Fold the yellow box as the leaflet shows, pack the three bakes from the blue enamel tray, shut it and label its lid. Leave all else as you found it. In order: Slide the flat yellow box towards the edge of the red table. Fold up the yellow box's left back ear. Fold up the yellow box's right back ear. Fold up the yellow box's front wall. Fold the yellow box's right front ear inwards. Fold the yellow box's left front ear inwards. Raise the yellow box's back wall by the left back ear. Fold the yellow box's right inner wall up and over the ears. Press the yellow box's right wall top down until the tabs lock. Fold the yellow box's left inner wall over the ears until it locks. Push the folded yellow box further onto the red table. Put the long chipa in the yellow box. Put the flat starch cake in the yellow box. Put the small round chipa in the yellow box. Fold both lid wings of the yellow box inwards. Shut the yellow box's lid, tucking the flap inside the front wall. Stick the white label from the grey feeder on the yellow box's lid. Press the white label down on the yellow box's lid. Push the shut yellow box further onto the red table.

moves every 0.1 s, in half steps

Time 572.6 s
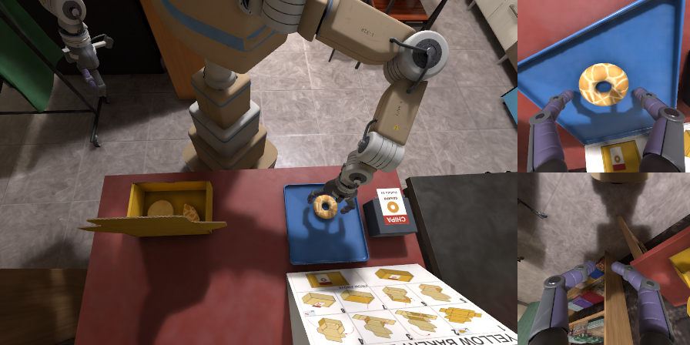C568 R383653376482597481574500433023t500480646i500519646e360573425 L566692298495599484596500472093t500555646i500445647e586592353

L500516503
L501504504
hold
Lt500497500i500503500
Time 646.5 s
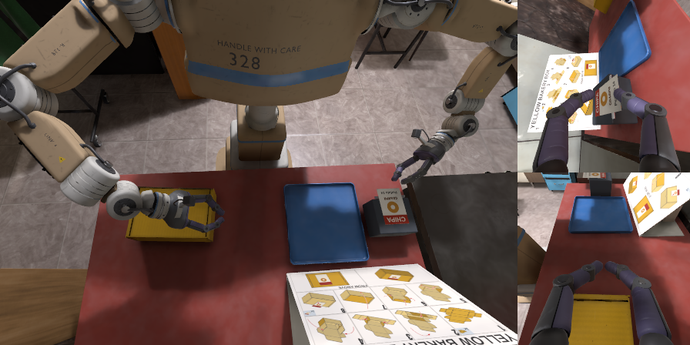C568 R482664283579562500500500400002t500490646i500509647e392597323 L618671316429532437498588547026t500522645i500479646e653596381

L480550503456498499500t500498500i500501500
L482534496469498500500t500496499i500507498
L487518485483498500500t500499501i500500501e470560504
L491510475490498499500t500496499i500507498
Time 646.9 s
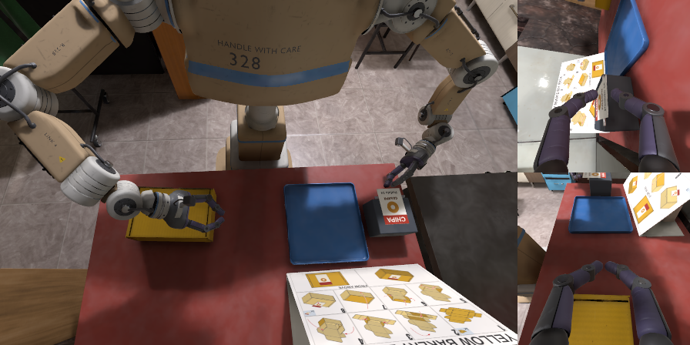C568 R482664283579562500500500400002t500490646i500509647e392597323 L615679314430517431498597526017t500518645i500484645e645617379

L493506473493498499500t500498501i500500501
L494502483t500495498i500507498
Lt500500501i500498502
Lt500495499i500507498
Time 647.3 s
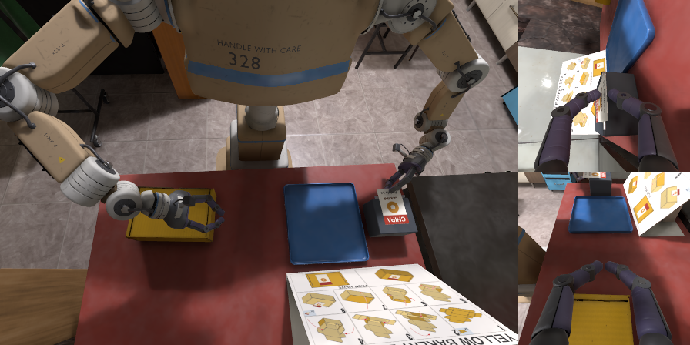C568 R482664283579562500500500400002t500490646i500509647e392597323 L614680310430515430499597523011t500515645i500488645e643620378

Lt500500502i500498502
Lt500496499i500506498
Lt500499501i500499502
Lt500496498i500506498
Lt500498501i500500502
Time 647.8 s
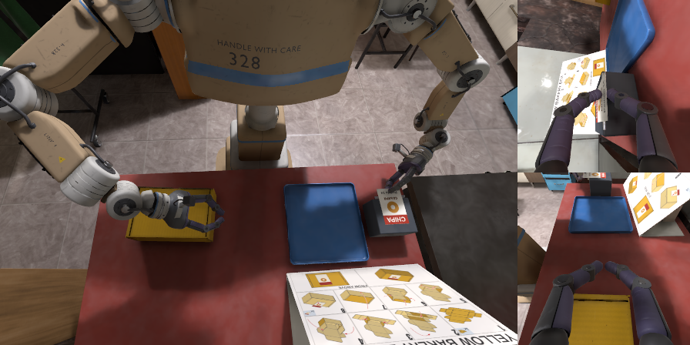C568 R482664283579562500500500400002t500490646i500509647e392597323 L614680310430516430499597523005t500512645i500490646e644620378

Lt500495498i500507497
Lt500500501i500498501
Li500498501
Lt500498502i500496502
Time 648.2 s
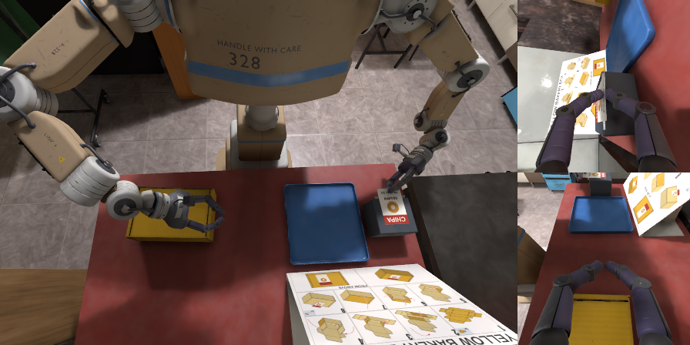C568 R482664283579562500500500400002t500490646i500509647e392597323 L615680310430516430499597523001t500510645i500492646e644620378

Lt500497501i500498501
Lt500496500
Lt500495498i500508497
Lt500487493i500522490
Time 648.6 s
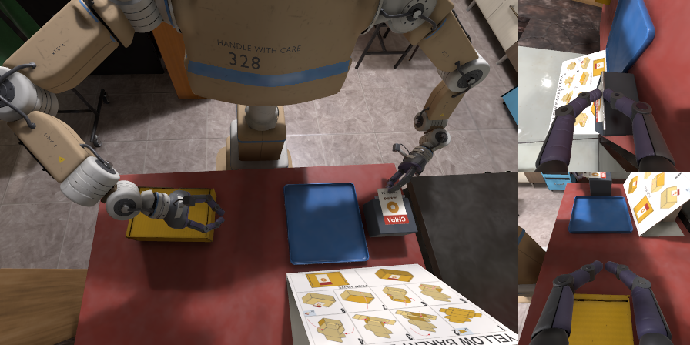C568 R482664283579562500500500400002t500490646i500509647e392597323 L614680310430516430499597523000t500506646i500490646e644620378

Lt500479487i500533480
Lt500478485i500533478
Lt500478486
L500498503
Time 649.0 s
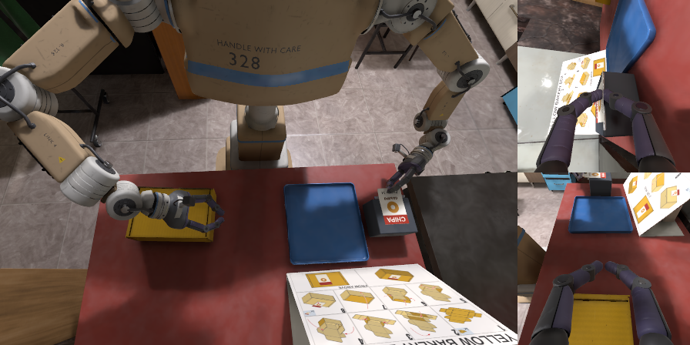C568 R482664283579562500500500400002t500490646i500509647e392597323 L614680310430516430499597523000t500504644i500493645e644620378

L501496504
L503486508
L503474514503500500500
L502458521504500501500
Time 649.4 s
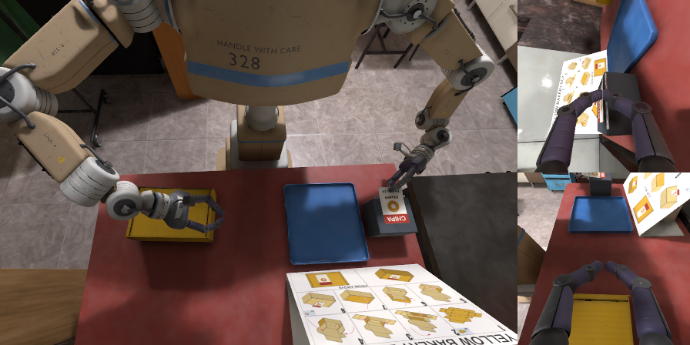C568 R482664283579562500500500400002t500490646i500509647e392597323 L615678311431516430498597524000t500504644i500493645e646616379

L500446523
L499440521
L497442520500502500500
L496452516
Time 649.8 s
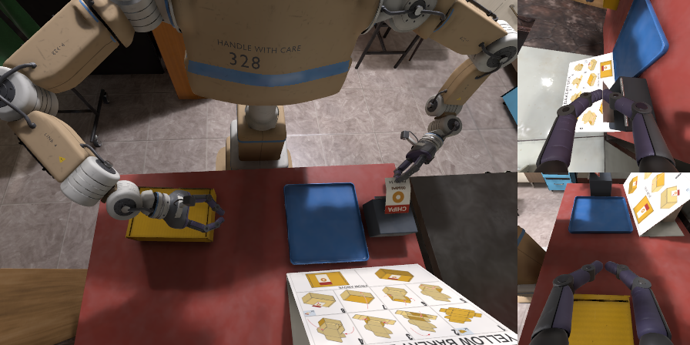C568 R482664283579562500500500400002t500490646i500509647e392597323 L615667315431517430498597525000t500504644i500494645e651602382

L497468511
L499482507
hold
hold
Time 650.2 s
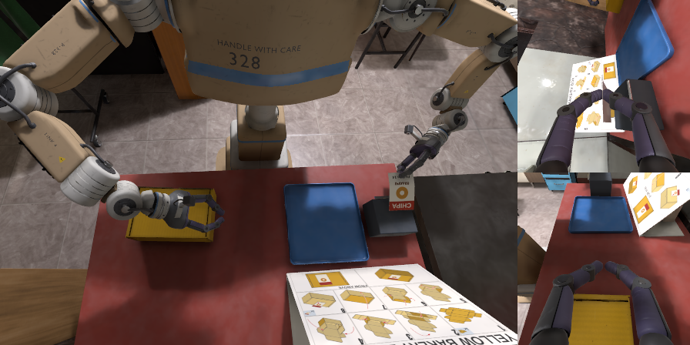C568 R482664283579562500500500400002t500490646i500509647e392597323 L615663316430517430498597525000t500504644i500494645e653598383

hold
hold
hold
B499494499
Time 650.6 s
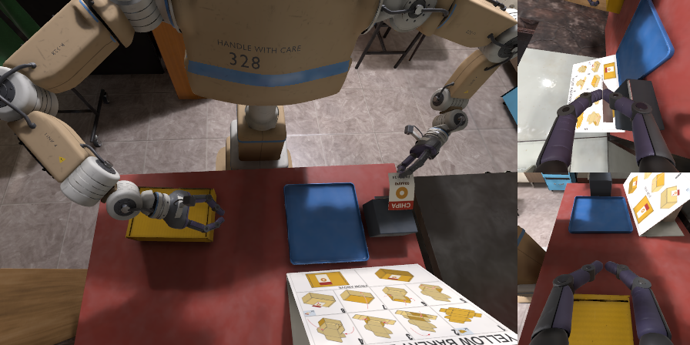C568 R482664283579562500500500400002t500490646i500509647e392597323 L615663316430517430498597525000t500504644i500494645e653598383

B497484498
B496473496
B494462495
B492453493
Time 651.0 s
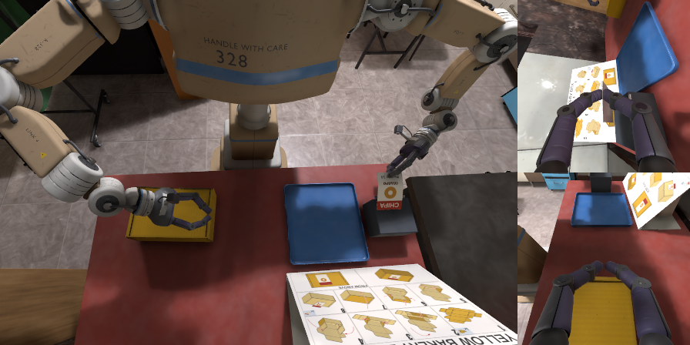C568 R470664284579562499499500400002t500490646i500509647e380597325 L604663316429517431498597525000t500504644i500494645e642597383

B491446492
B490441491
B490439491
B490439492
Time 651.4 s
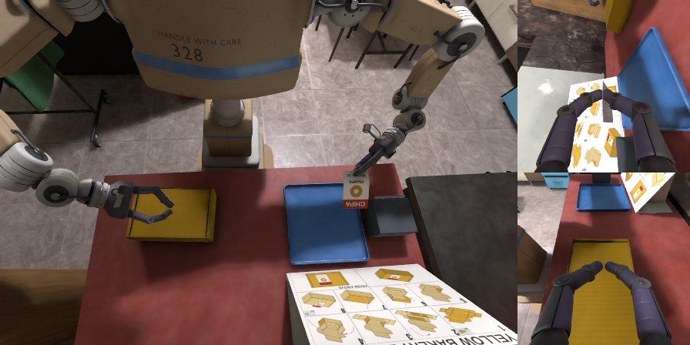C568 R443664288579562497496500400002t500490646i500509647e355597331 L577663317428517433499597525000t500504644i500494645e618598382

B490440492
L497498503 B490445492
B492454493
B494462494
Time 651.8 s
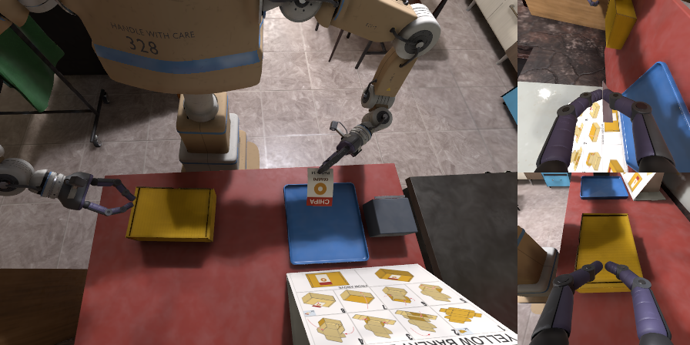C568 R417664292579562495494500400002t500490646i500509647e331597337 L552663318426517435500597525000t500504644i500494645e594598382

B496473496
B497484498
hold
hold
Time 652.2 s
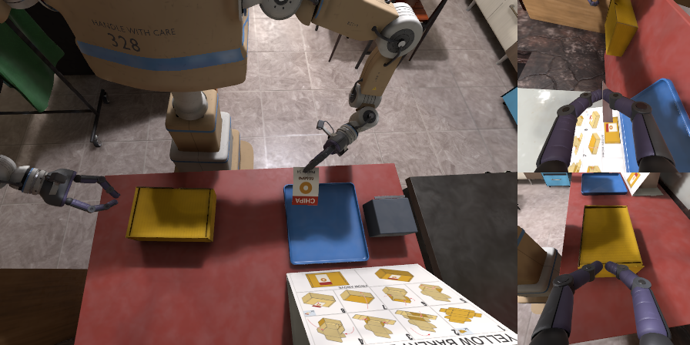C568 R409664293579562495493500400002t500490646i500509647e323597339 L544663318426517435500597525000t500504644i500494645e587598382

hold
hold
hold
L482492499
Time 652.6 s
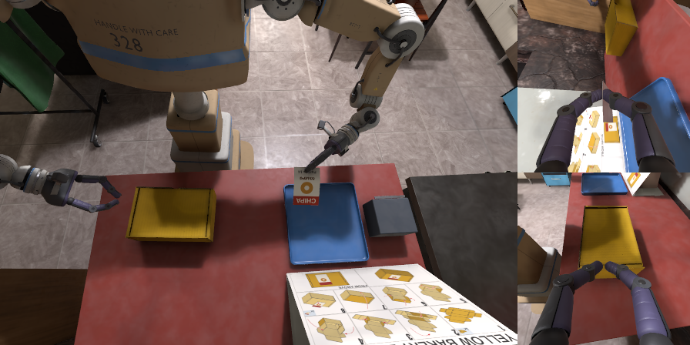C568 R410664293578562495494500400002t500490646i500509647e323597339 L545663318426517435499597525000t500504644i500494645e587598382

L463488495
L441484489503500500500
L425480485506500500500
L405472477506500500500
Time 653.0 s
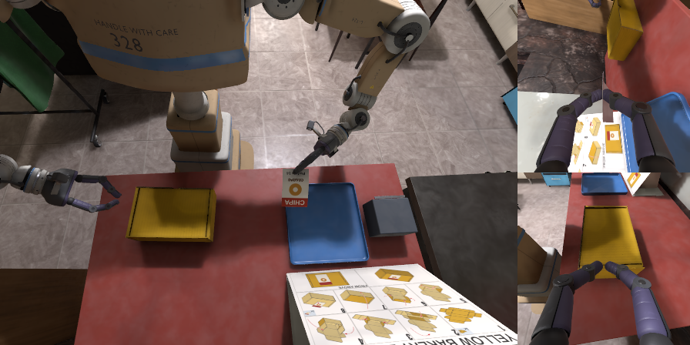C568 R410664293578562495494500400002t500490646i500509647e323597339 L534661316426517435499596527000t500504644i500494645e588594382

L389468467506500500500
L381468461507500499500
L381472461507502499500
L380480463507502499500
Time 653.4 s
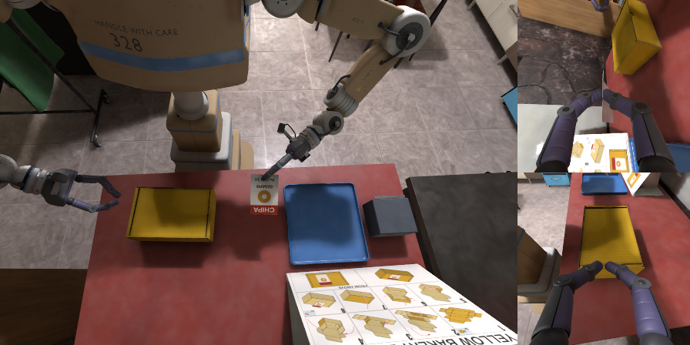C568 R410664293578562495494500400002t500490646i500509647e323597339 L513656309426520435499595531000t500504644i500493645e587597379

L380488466507500499500
L375492470507500499500e466562432
R503496500 L378496475507500499500
R525496486500502503500 L375502481506500500500
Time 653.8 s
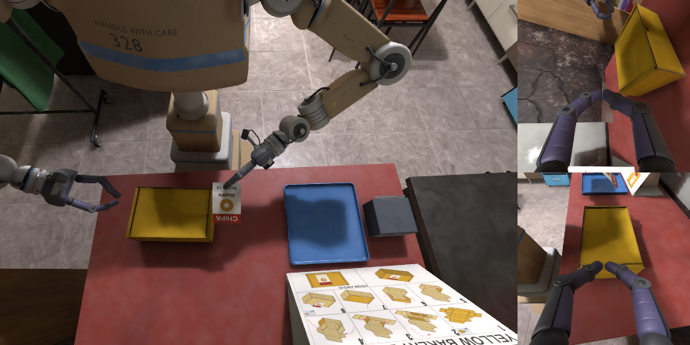C568 R410664293578562495494500400002t500490646i500509647e323597339 L484654301426524437500594535000t500504644i500493645e580609366

R551496471499504507500 L374508485506500500500
R562496466499506510500 L381512490506500500500
R563496464499506510500 L388512494506500500500e419560443
R555496470499506507500 L409510498504500499500
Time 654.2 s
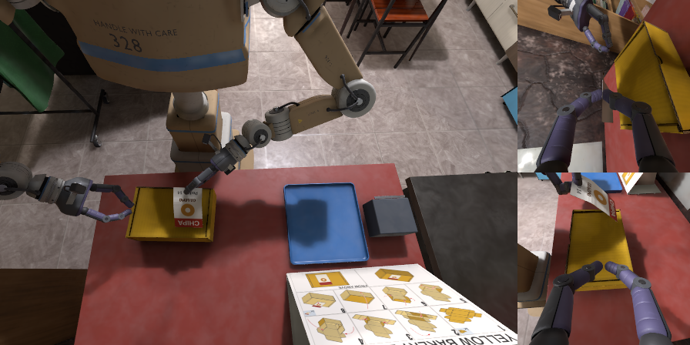C568 R421664286575566492490499400002t500490646i500509647e333598330 L459656298425526438500592539000t500504644i500493645e564625353

R545496477500504506500 L428508499
R532496484499504504500 L448506502503500500500
R521494490 L467502502
R510496496 L484500502
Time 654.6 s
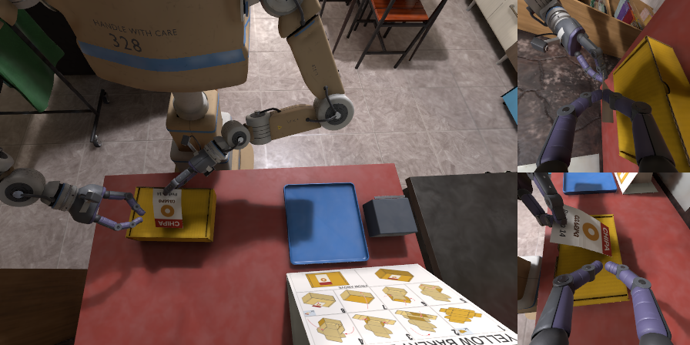C568 R428663282572568490488499401002t500490646i500509647e339598326 L447658298425527439500592540000t500504644i500493645e555630349

hold
hold
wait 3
L501498504
hold
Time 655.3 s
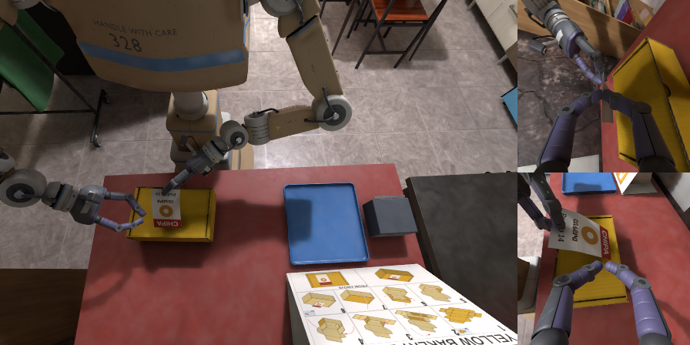C568 R429663281572568490488498401002t500490646i500509647e340598326 L446658298426527439500591541000t500504644i500493645e554631349

hold
hold
R517502503500500503500 L499516501
R531506503 L497534500501500499500
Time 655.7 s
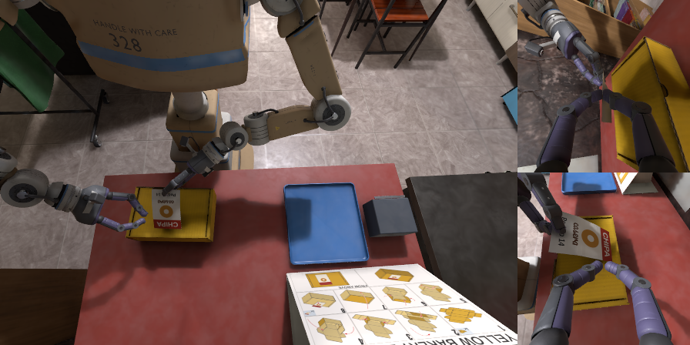C568 R431664281572569490488498401002t500490646i500509647e341598325 L446661298426527439500591541000t500504644i500493645e554631349

R540510503 L499538501504498499500
R537510503 L499530504506500500500
R537512503 L500524506507500501500
R533514501e532506487 L500520506508500500500t500480488i500533478
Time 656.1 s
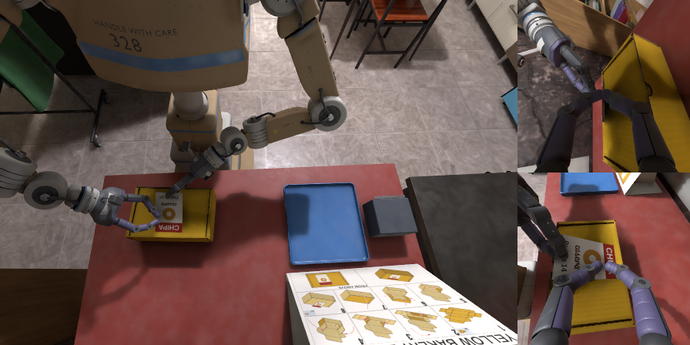C568 R439667281572569490488499401002t500490646i500509647e347600323 L446668298426530440500589545000t500504644i500493645e552633350

R533518501 L500518503513500498500
R530520501 L501516501513500498500
R518524501 L501508501508500500500
R506524503
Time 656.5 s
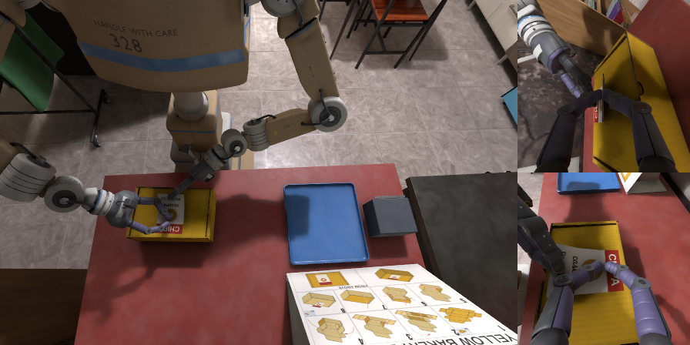C568 R444672281571569490488498401002t500490646i500509647e353603321 L446671298426534442500586551000t500504644i500494645e552633350

R499522504
R497518503
R499514501
R499514501i500500499
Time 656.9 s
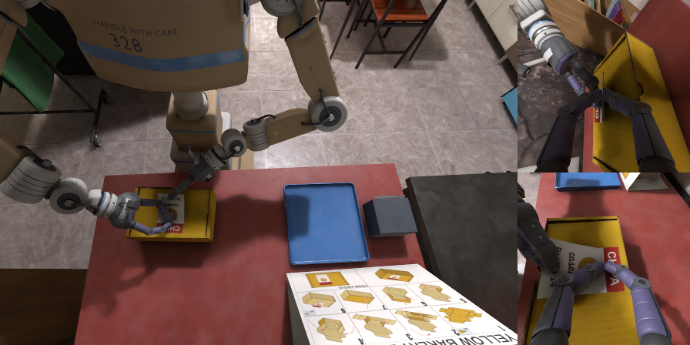C568 R444676280572569490488498401000t500492646i500508646e354605322 L446671298426534442500586551000t500504644i500494645e552633350

R499514504t500498501
Rt500497501
Ri500501501
Rt500496501
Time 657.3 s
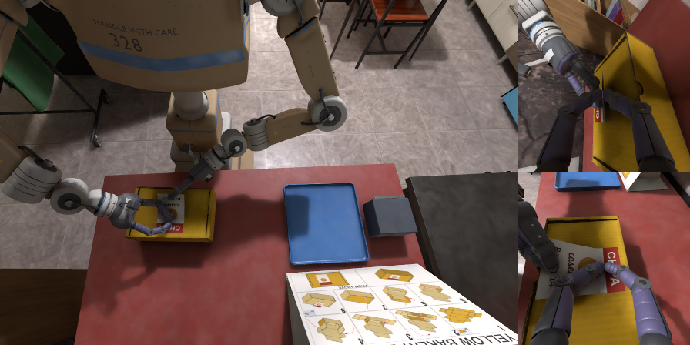C568 R444676280572568490488498401000t500492645i500509646e354606322 L446671298426534442500586551000t500504644i500494645e552633350

hold
Rt500496502
Rt500496502
Ri500503502
L497498503
Rt500495503 Le497496492
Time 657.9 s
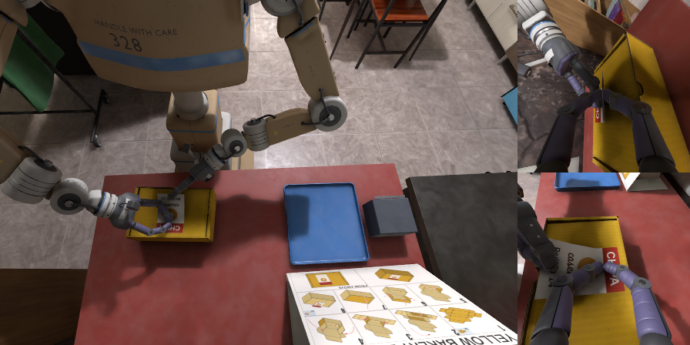C568 R444676280572568490488498401000t500491645i500508646e354606322 L446671298426534442500586551000t500504644i500494645e552633350

hold
Ri500504502
Rt500494503 L497496503
hold
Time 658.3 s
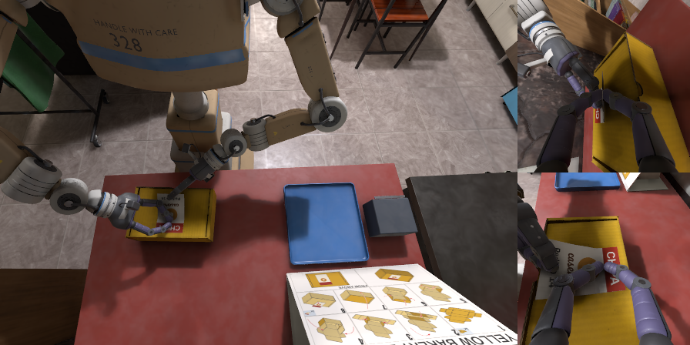C568 R444676280572568490488498401000t500492646i500508646e354606322 L446671298426534442500586551000t500504644i500494645e552632349

Ri500504502 Lt500489495i500518491
Rt500493503i500505502 L499496501t500499500i500501500
L499494501t500502500i500498500
R497514506 Lt500504500i500496500
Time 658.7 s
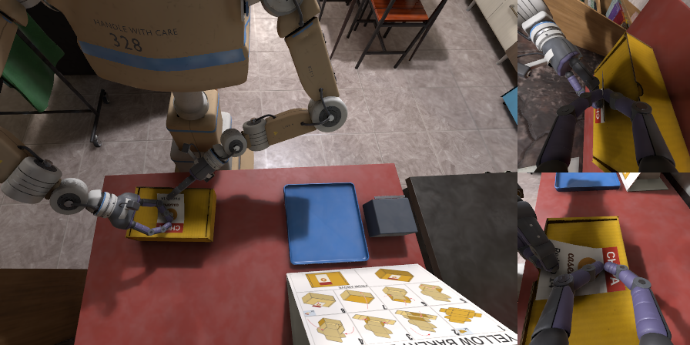C568 R444676280572568490488498401000t500492646i500508646e354606322 L446671298426534442500586551000t500505645i500492646e552632349

Rt500492503 L497496500t500501499i500500499
Ri500506502 L499496501t500502500i500498500
L500496506t500508501i500496501
L500498514t500510501i500495501
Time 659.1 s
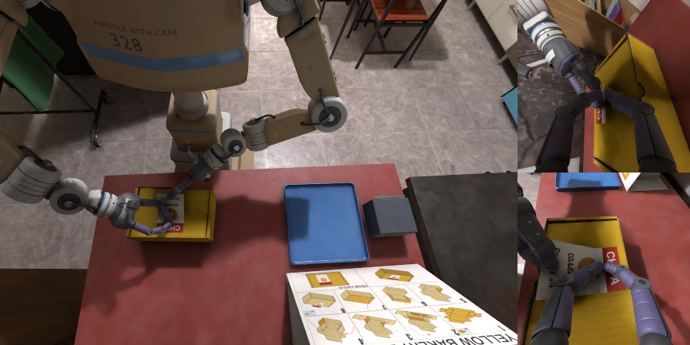C568 R444676280573568490488498401000t500491646i500508646e354606322 L446670298426534442500586551003t500509645i500490646e552632349

Rt500491503 L499500521t500510501i500495501
L497500528t500506500
Ri500505502 L497500534
Rt500496502 L497502542
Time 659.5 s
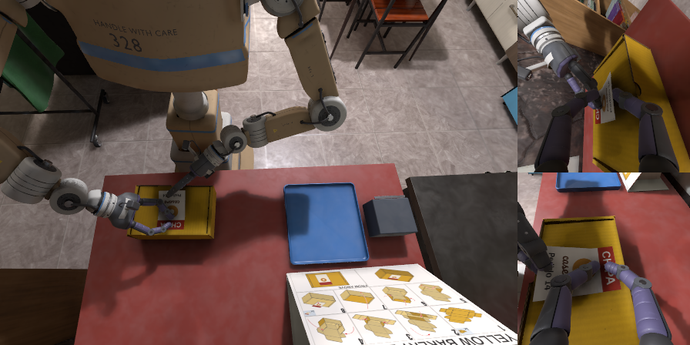C568 R444675281573568490488499401008t500485647i500510647e354606322 L446671301426534442500586551017t500519646i500485646e552634351

R497514503t500499501i500505502 L498502548t500500499
Rt500508498i500496499 L499504550t500499500
Rt500517494i500488495 L499504541t500499500
Rt500522492i500483492 Lt500499500
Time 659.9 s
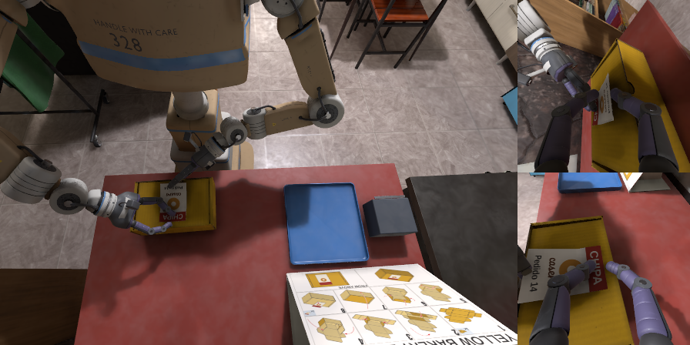C568 R444675281573568491488500401008t500484648i500509647e354606322 L446672309426534442500586551016t500518646i500485647e552636355

Rt500507498i500501500
Rt500504500 Lt500499500
Rt500503501
hold
